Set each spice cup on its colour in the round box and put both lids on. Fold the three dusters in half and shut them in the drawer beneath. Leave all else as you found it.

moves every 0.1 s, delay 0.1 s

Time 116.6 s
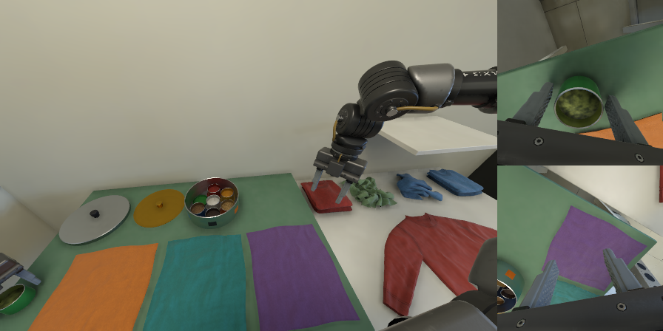C538 R555594333488598487575500434061e616515311 L347638285500600500538501592070e340547229 E486537

L501499500500500500497
hold
L500500500500500500497
hold
L500500500500500500497
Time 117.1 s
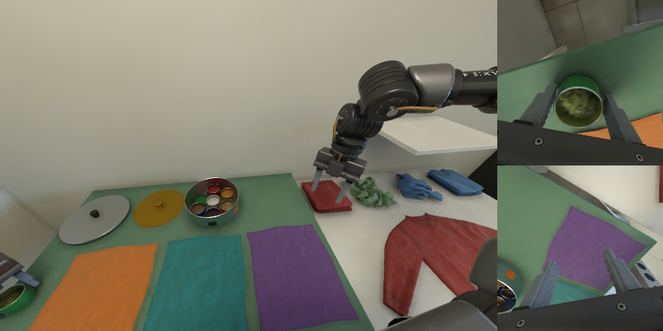C538 R555594333488598487575500434061e616515311 L347638285500600500538501592062e340547230 E486537

hold
L500500500500500500497
hold
L500500500500500500497
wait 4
L500495500
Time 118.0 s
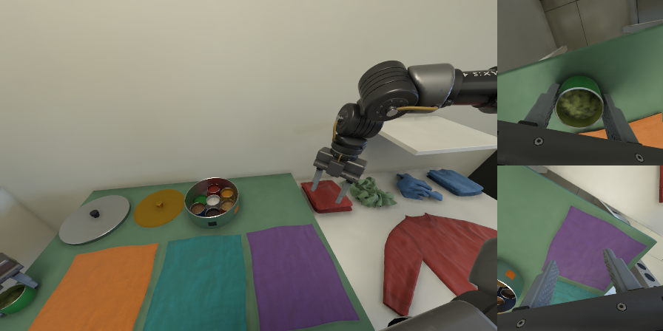C538 R555594333488598487575500434061e616515311 L347638285500600500538501592056e340547230 E486537

L500489500
L501481500
L502475501
L506472505501500500500
L512473510
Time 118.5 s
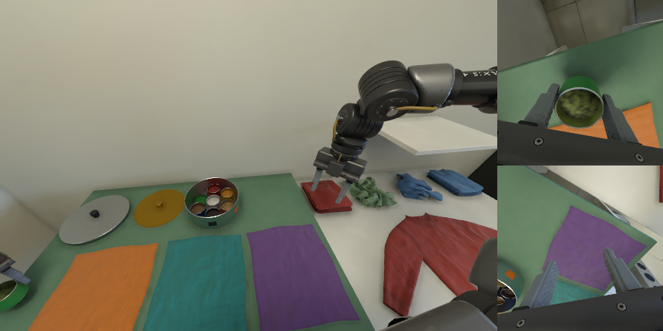C538 R555594333488598487575500434061e616515311 L347630286500600500538500592056e341545228 E486537

L519481515
L524488521
L527493523
L527494523
L527494522
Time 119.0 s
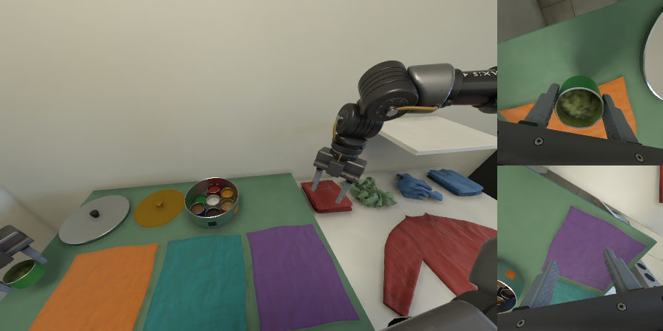C538 R555594333488598487575500434061e616515311 L360621296499600500538500592056e344538239 E486537

L527494522
L527494522
L527494523e513488527
L527494523
L527494522
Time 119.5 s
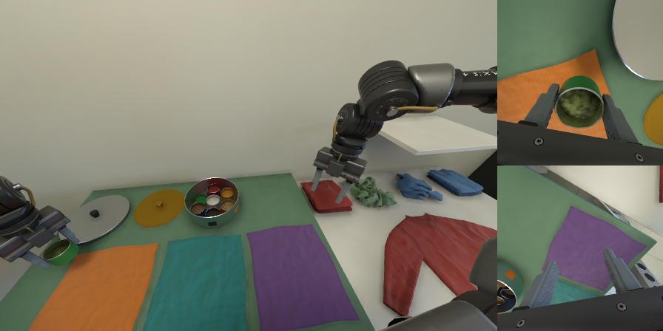C538 R555594333488598487575500434061e616515311 L373619307499600500539500592056e349533251 E486537

L527494522
L527494523
L527494523
L527494523
L527495522e520493525
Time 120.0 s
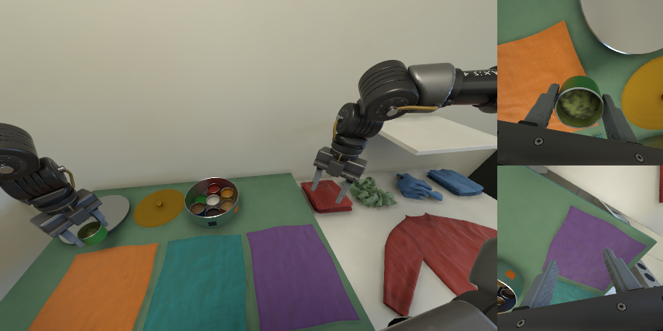C538 R555594333488598487575500434061e616515311 L387616318500600500538500592056e358530266 E486537

L527496522e521493525
L527496523e522495525
L527496523e523496524
L527497523
L527497522
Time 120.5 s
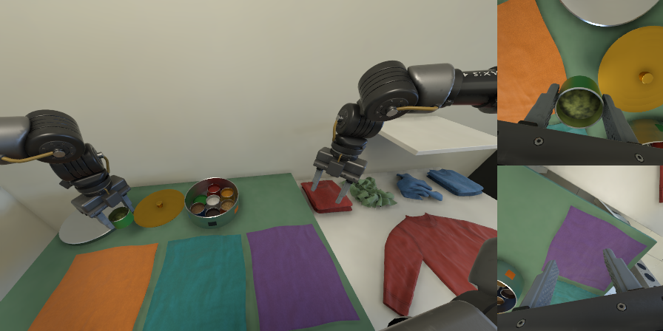C538 R555594333488598487575500434061e616515311 L403614331500600500539500592056e372526282 E486537

L527497522
L527498523
L527499523
L527499523
L527499523
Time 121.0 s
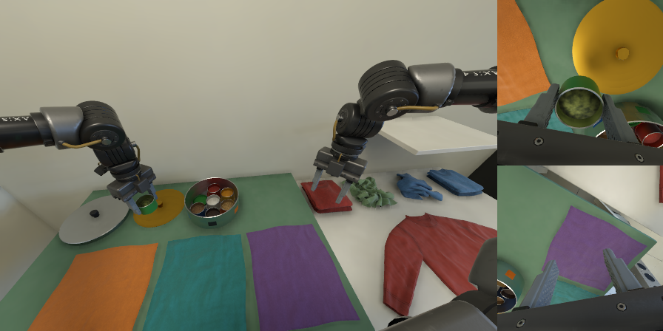C538 R555594333488598487575500434061e616515311 L416613342500600500539500592056e383527291 E486537

L527499523
L527499523
L527499523
L527500523
L526500523
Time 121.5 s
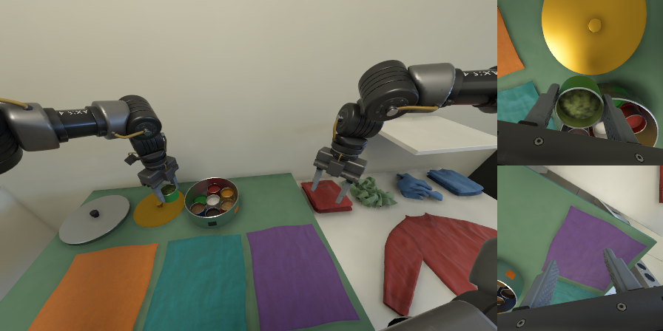C538 R555594333488598487575500434061e616515311 L430613354500600500539500592056e399528301 E486537

L527500523
L527500522
L527501522
L525504521
L517512515
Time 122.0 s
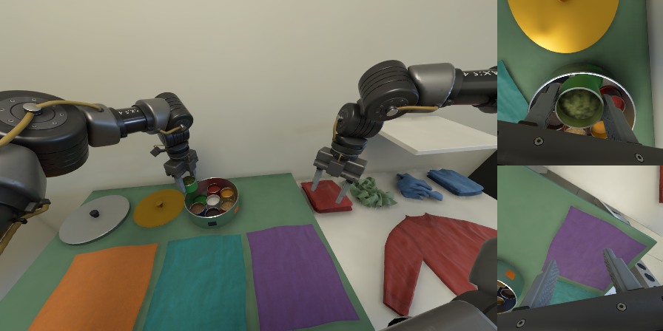C538 R555594333488598487575500434061e616515311 L444613366500600500539500592056e420532308 E486537

L509519508
L502519503
L499515501
L499507500
hold
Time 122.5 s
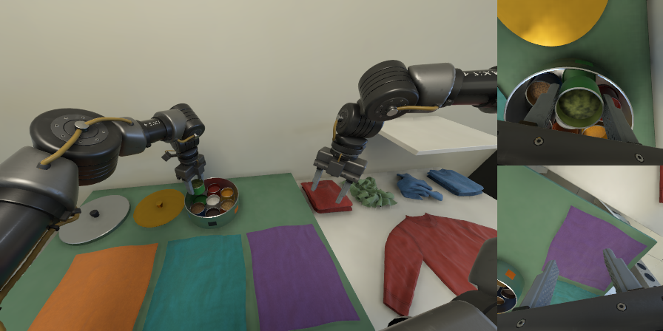C538 R555594333488598487575500434061e617515311 L448621369500600500539500592056e429539310 E486537

hold
hold
L499504500
L499508500
L500513499
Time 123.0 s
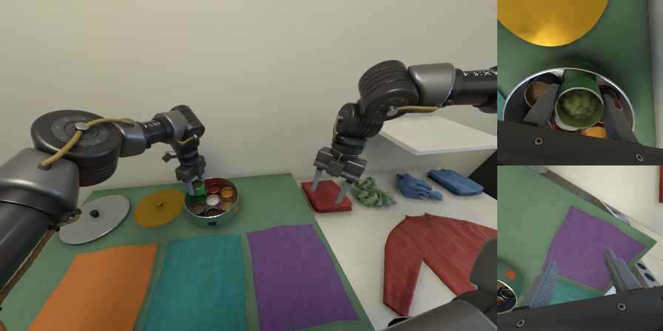C538 R555594333488598487575500434061e616515311 L448623369500600500539500592056e428540311 E486537

L500517500
L500520500e500510502
L499519500
L499515499
L499511499
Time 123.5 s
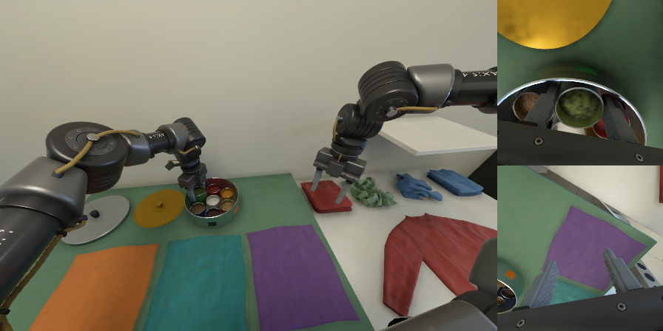C538 R555594333488598487575500434061e616515311 L447632369500600500539500592056e428545311 E486537

L500505500
hold
hold
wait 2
L500501500
L500502500
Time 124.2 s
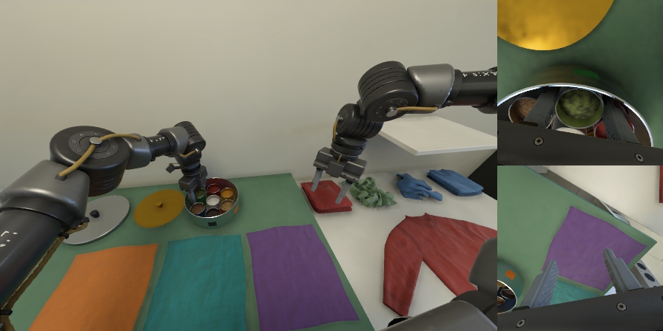C538 R555594333488598487575500434061e616515311 L447634369500600500538500592056e428547312 E486537

L500503500
L500503500
L500503499
L500503499
L499503500
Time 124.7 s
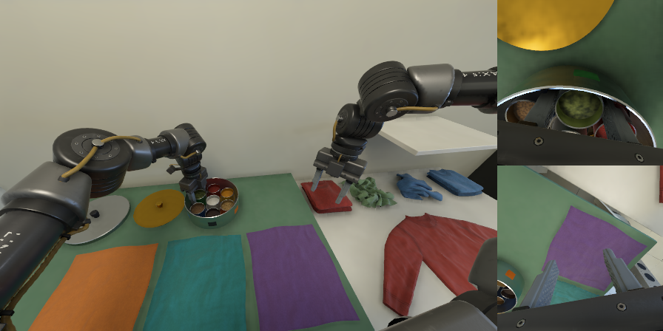C538 R555594333488598487575500434061e616515311 L447636369500600500539500592056e428548312 E486537

L499503500
L500502500
L500502500
L500502500
L500503499
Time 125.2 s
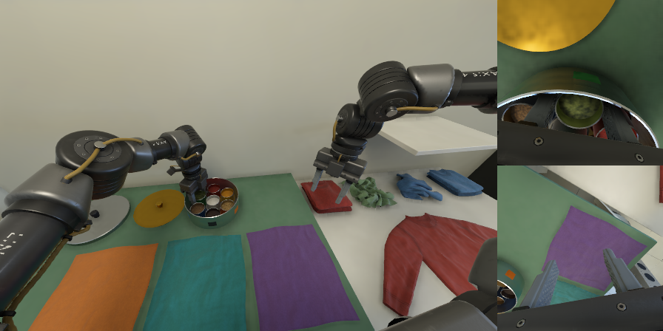C538 R555594333488598487575500434061e616515311 L447637369500600500538500592056e428549312 E486537

L500500500
hold
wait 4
L500500499499500500506
hold
hold
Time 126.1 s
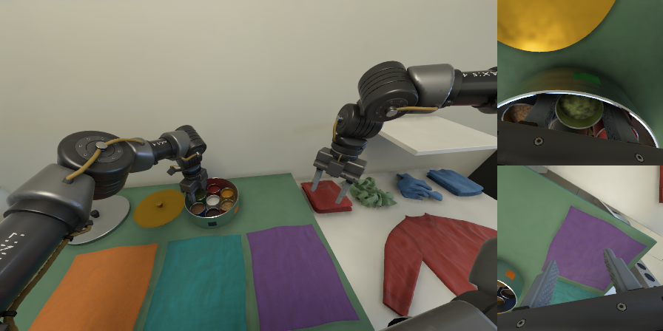C538 R555594333488598487575500434061e616515311 L447637369500600500538500592056e428550312 E486537

hold
hold
hold
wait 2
L500499500
hold
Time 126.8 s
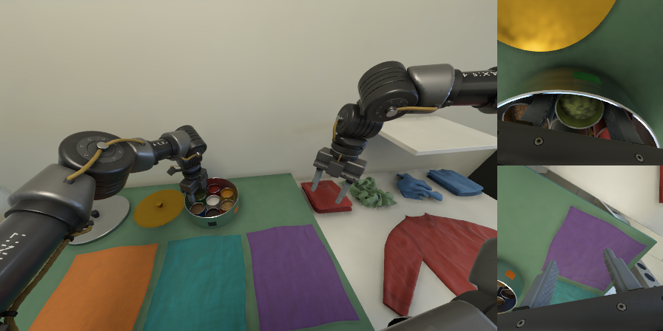C538 R555594333488598487575500434061e616515311 L447637369500600499538501592062e428550312 E486537

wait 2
L500494500
L500487500
L500478500
L500472499
L499465499
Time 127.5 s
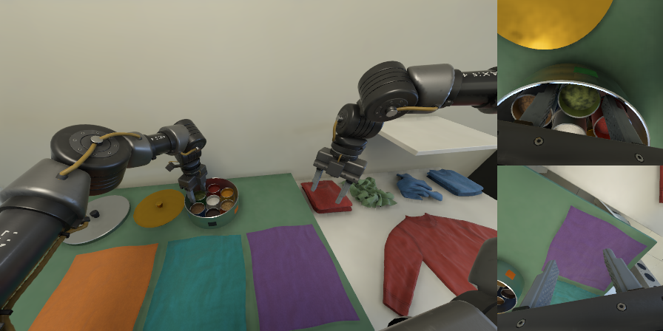C538 R555594333488598487575500434061e616515311 L448631369500600500539501592062e428547312 E486537

L498461499
L496459497500496499500
L492462495500492499500e490472492
L487470492500488500500e484473490
L485479490500486500500e481478491
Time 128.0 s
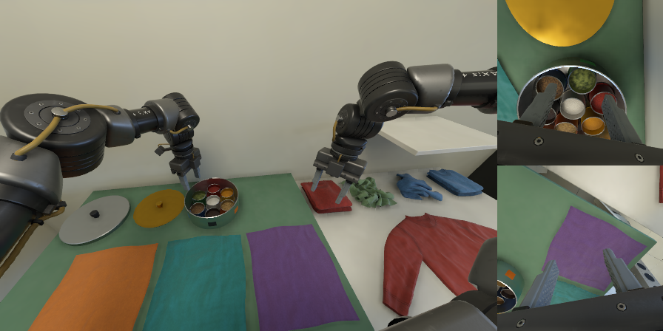C538 R555594333488598487575500434061e616515311 L445611367500600500531500595062e426534309 E486537

L484485490500484500500e480483491
L484487490500484500500e480486491
L485489491500486500500e482488492
L487490492500488500500e486488492
L490493494500490500500e490491494
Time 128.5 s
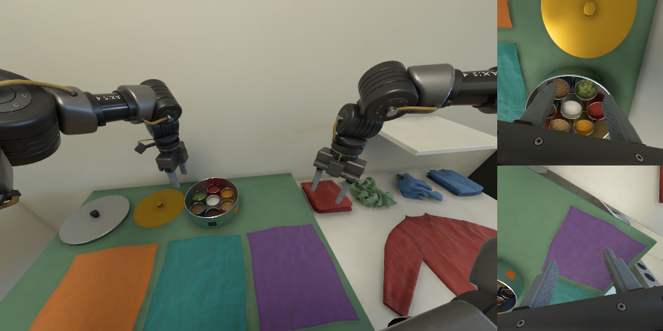C538 R555594333488598487575500434061e616515311 L437604362500600501505499600062e416524304 E486537

L493495495500493500500
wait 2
L500500500
hold
L499500500500500500497
L493504500
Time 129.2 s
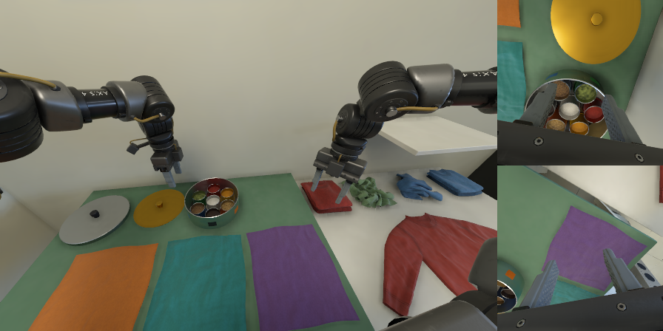C538 R555594333488598487575500434061e616515311 L435602361500600501497499600062e412522302 E486537

L486509501
L475516501500499500497
L467521502
L463523502499500500497
L463524502
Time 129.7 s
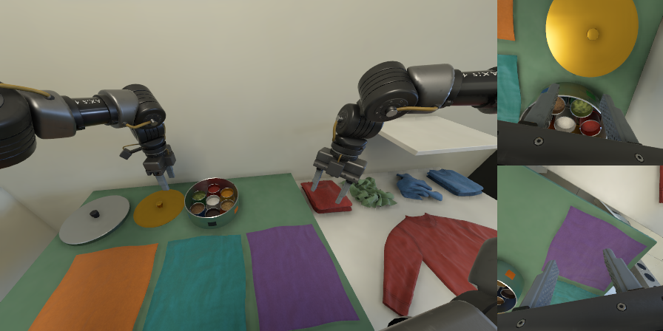C538 R555594333488598487575500434061e616515311 L425608362500600501496499600056e407525302 E486537

L465525502500500500497
L469528501
L479534501500499500497
L488538500
L496532500500500501497
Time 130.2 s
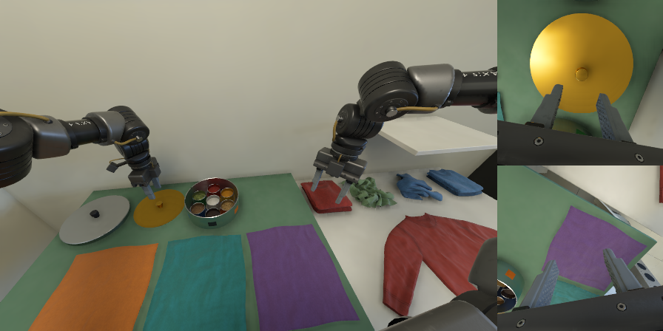C538 R555594333488598487575500434061e617515312 L409623363501600500496501600047e399536303 E486537

L499522500
L501511500
L500503500
L500500500
hold
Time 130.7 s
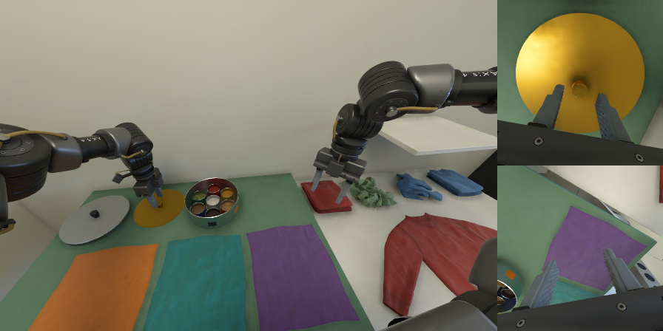C538 R555594333488598487575500434061e616515311 L408633363500600500496500600044e399543304 E486537

hold
L501502500
L501505499
L500509499
L500512500
L500513500
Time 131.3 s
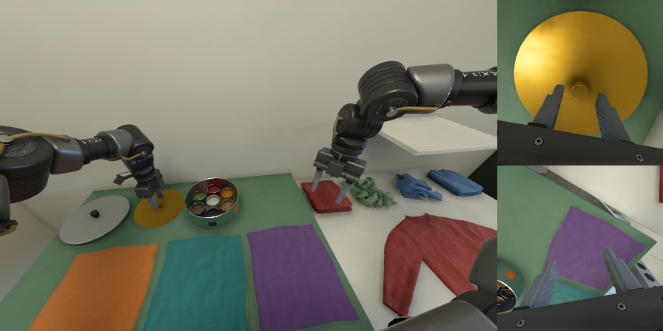C538 R555594333488598487575500434061e616515311 L408635363500600499496501600044e399544305 E486537

L501513500501501499500
L501510500
L501507500
hold
hold
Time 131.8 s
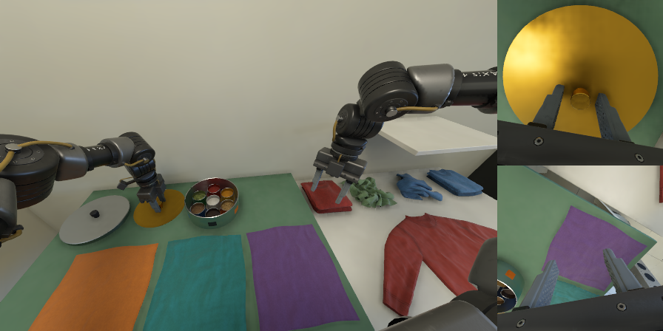C538 R555594333488598487575500434061e616515311 L408641363501600500496500600044e398548305 E486537

L500502500
hold
L500502500500500500494
hold
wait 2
L500502500500500500494
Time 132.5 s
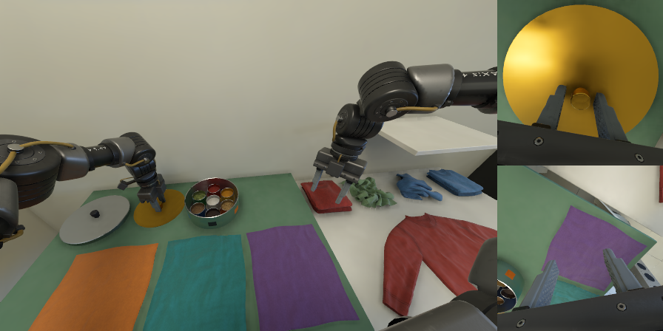C538 R555594333488598487575500434061e616515312 L408641363500600500496500600038e398548305 E486537

hold
L500502500500500500494
hold
L500502500500500500494
hold
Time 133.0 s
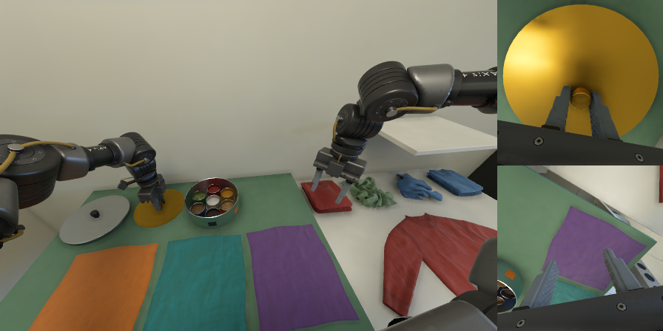C538 R555594333488598487575500434061e616515312 L408641363500600500496500600026e398548305 E486537

L499502500500500500494
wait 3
L499498500
L499492500
L500483500
L500476500
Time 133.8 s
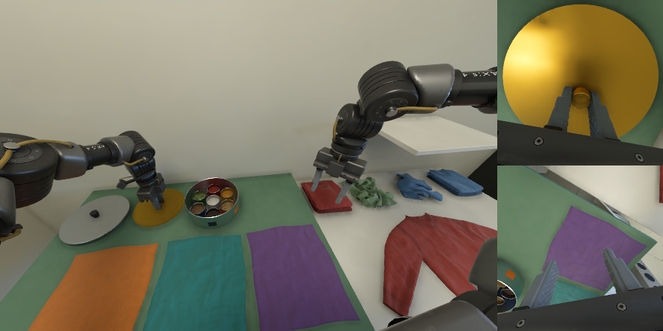C538 R555594333488598487575500434061e617515311 L408639362500600500496500600023e398547305 E486537

L500471500
L500468500
L501467500499499500500
L502468500
L510473500
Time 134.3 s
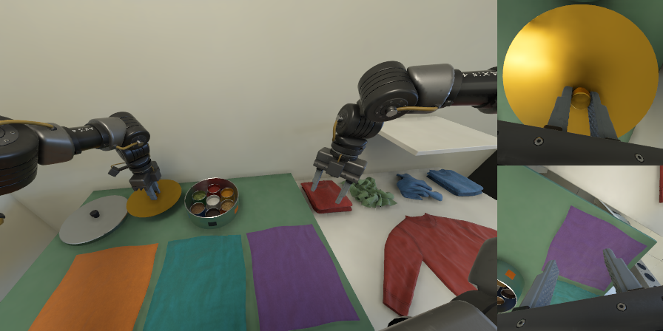C538 R555594333488598487575500434061e616515311 L409624363500600500496500600023e399538303 E486537

L519479500
L527488499
L531495500
L532499500
L532500500
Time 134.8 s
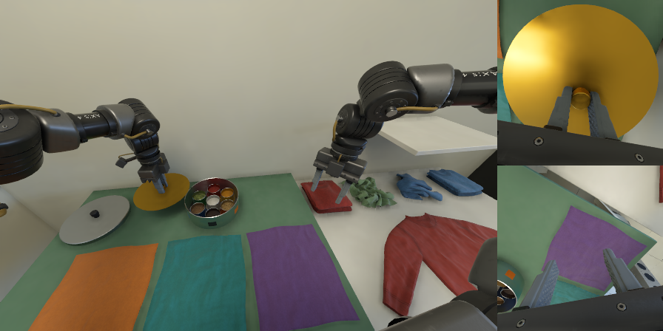C538 R555594333488598487575500434061e616515311 L420616363500600500496500600023e404532304 E486537

L532500499
L532500499
L533499499
L532499500
L533499500
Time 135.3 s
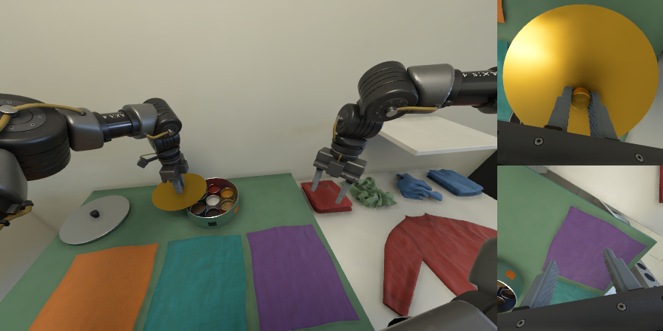C538 R555594333488598487575500434061e616515311 L437616362500600500496500600023e413533306 E486537

L532500499
L533500499
L533499500
L532499500e525495501
L531500500e525494500
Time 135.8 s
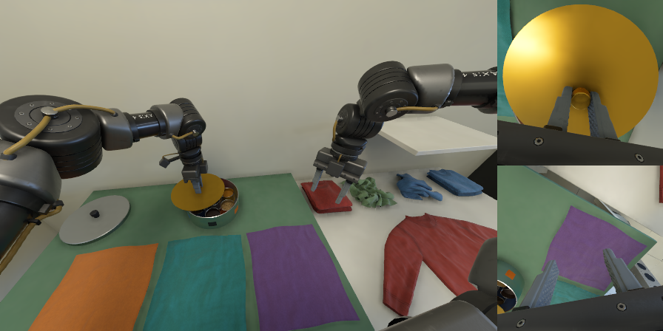C538 R555594333488598487575500434061e616515311 L454616362500600499496501600023e424534309 E486537

L526504500e521501501
L518509500e513508502
L509512500e504507501
L503511500
L500506499
